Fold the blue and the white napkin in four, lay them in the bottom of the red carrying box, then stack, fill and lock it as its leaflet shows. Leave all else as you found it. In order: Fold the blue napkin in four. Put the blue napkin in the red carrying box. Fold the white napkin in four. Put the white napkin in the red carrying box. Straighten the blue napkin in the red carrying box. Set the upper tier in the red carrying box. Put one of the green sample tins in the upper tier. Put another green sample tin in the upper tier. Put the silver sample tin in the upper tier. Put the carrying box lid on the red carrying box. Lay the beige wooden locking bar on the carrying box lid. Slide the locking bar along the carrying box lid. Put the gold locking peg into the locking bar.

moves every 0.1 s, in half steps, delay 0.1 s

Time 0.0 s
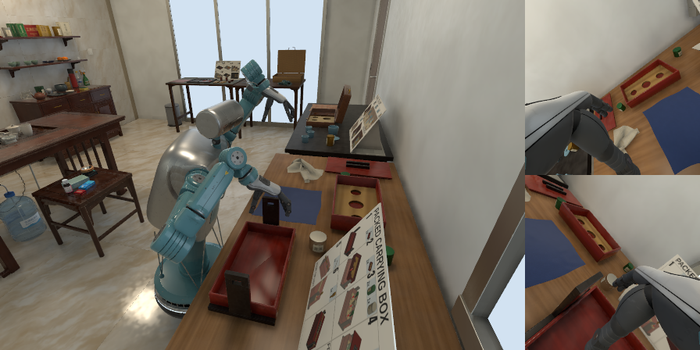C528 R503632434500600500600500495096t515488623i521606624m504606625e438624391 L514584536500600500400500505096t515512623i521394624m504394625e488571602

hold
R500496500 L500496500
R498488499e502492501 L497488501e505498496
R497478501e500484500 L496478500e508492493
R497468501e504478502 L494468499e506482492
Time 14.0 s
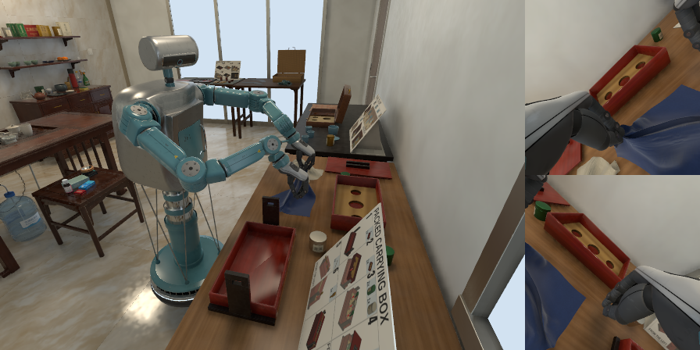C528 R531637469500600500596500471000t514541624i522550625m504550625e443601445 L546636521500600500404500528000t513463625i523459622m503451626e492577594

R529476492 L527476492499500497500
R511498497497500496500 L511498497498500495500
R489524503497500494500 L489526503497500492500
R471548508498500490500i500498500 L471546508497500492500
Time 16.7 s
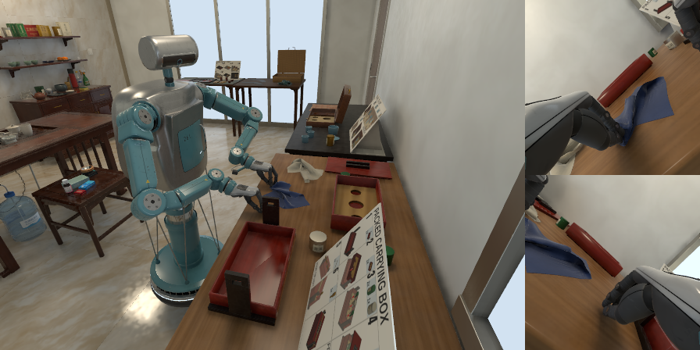C528 R494662480545588488585453475000t514541624i522550625m504550625e403625437 L508662532546588488415547525000t513463625i522460622m503451626e483604610

L500502500
hold
Ri500499500 Li497504498
Rt501499500i500503501m500503501 Lt504486495i498497501m501500498
Rt501490501i500512502m500511501 Lt503507500i501482504m500484500
Rt501484501i500517501m500516502 Lt503520501i502466504m500470502
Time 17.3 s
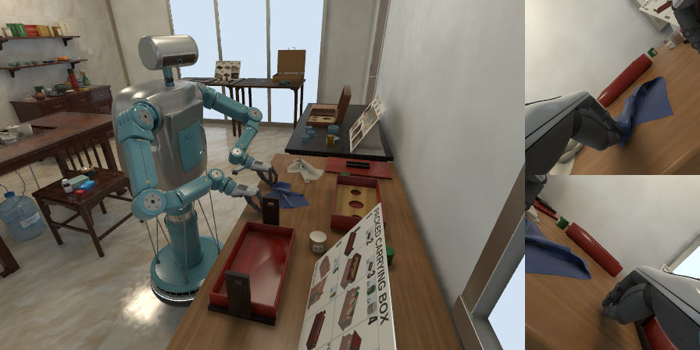C528 R494662480545588488585453475000t514540624i522552626m504552625e403625437 L508662532546588488415547525000t511462624i520457623m503449625e483604610

Rt501486500i499515499m500511499 Lt502525501i501469502m501477501
Rm500509499 Lt500519500i499483499m501487499
Rt500494500 L500504500502500501500t500518499i499491498m501495498
Lt500517499i499495499
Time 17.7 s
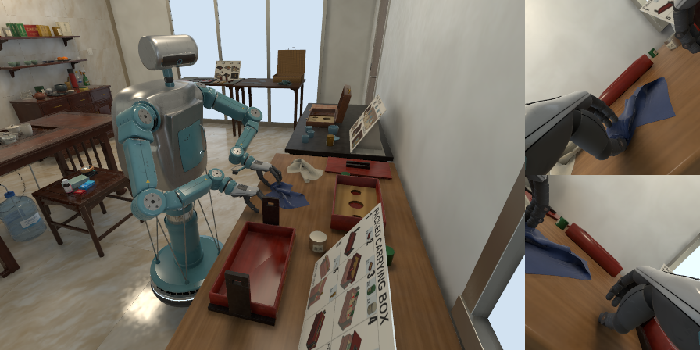C528 R494661480545588488585453475025t515527624i521568625m504567625e403625437 L509661532546588487416548524037t515476624i521425626m504423626e483603610

Rt500495501 Lt500517500
Rt500494501 Lt500517500
Lt500517501
Rt500494501 Lt501517501
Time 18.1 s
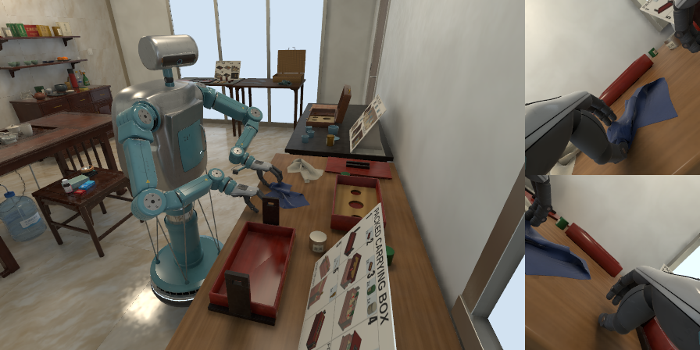C528 R494661480545588488585453474028t515526624i521569625m504569625e403625437 L509661532546588488416548524046t515482623i521421625m504421625e483603609

R497502501 L495508502
R492494503t500494501 L484494505t501517501
R487484504t500494501 L474476507502502501500t500517501
R481472506 L486464493507516508500
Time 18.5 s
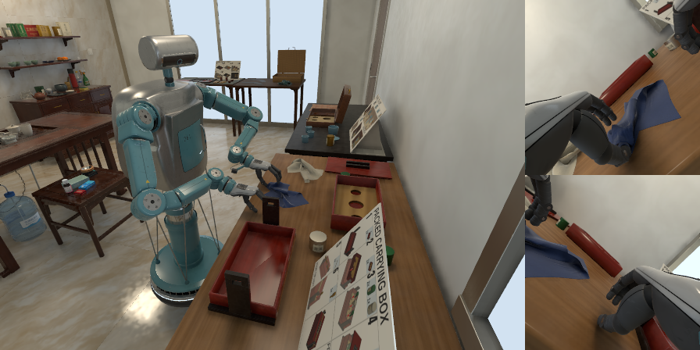C528 R493660480545589488585453475031t515522625i521569625m504569625e403625436 L507659532545588488415547525055t516491624i521421625m504421625e483603610

R477464506t500501500 L508460472514532516500t499500500e526438511
R479468505t500504499 L528472456518544525500t500490500e529422504
R485476503 L541486447521550529500t500488500e527424492
R492488503 L547494444521552529500t500491500e525424477
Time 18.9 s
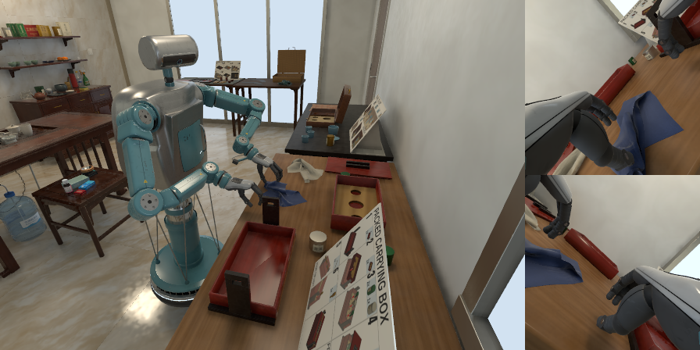C528 R489654481545588488585453475031t515523624i521569625m504569625e401624435 L509653526530595489419532550057t515492624i521421625m504421625e487593612

Rt500501500 L547496444519552528500e522422457
L541496447517546527500
L535498455515538524500
R500500500 L531504462511532517500e503464438
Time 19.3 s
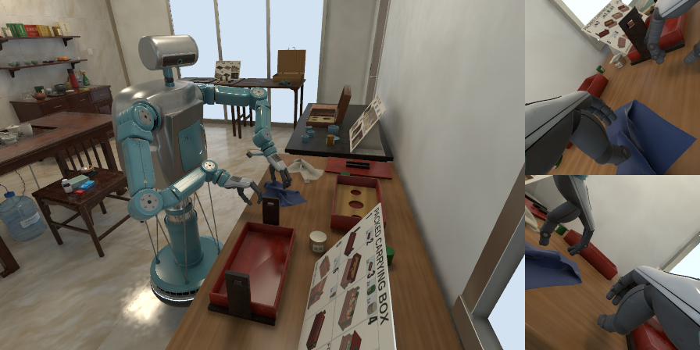C528 R488653482545588488585453474029t515524624i521569625m504569625e401624435 L517653515508600496438508578051t515486624i521421625m504421625e492577603

L523518474506522510500e498500456
L510528485503512506500e496518473
hold
hold
